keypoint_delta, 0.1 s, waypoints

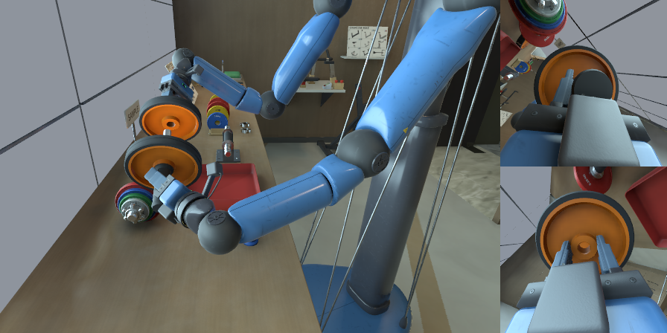R -221 251 838, -6 59 -81, 49 72 49, 46. L -194 322 589, -67 -5 74, -44 -78 -44, 36. Base. Camera 524, 1 43 90, 100 -2 0

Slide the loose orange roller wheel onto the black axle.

R510500445505483494497473475 L500499500516528516484471484 B500500500
